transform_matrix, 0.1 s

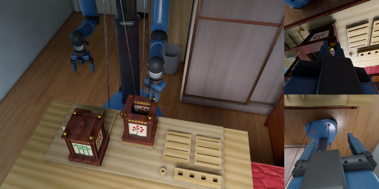R 310 -225 984, 1 0 -100, 0 -100 0, 94. L 537 185 1005, 0 0 -100, 60 80 0, 24. Base. Camera 1407 152 1940, -69 -2 -72, -3 100 0
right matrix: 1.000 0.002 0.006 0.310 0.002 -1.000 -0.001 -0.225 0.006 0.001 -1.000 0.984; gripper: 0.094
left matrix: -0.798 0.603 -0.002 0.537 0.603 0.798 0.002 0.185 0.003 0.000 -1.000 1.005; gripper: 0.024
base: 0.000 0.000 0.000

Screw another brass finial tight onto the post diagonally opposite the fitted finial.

right matrix: 1.000 0.002 0.005 0.310 0.002 -1.000 -0.001 -0.225 0.005 0.001 -1.000 0.984
left matrix: -0.415 0.910 -0.002 0.538 0.910 0.415 0.003 0.185 0.003 0.000 -1.000 1.000; gripper: 0.000
